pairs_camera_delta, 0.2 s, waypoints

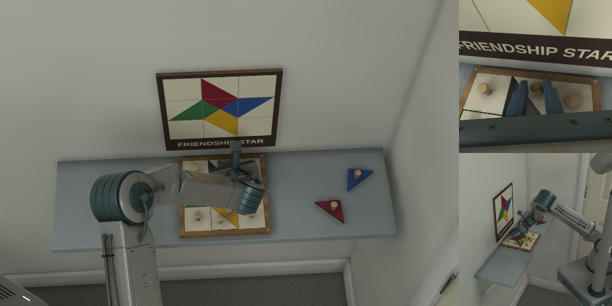R -7 27 1851, -19 -29 94, 97 -21 13, 21. Camera 1641, 0 -51 -86

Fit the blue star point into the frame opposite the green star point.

position x=+0 y=-5 z=-8 grip=+8
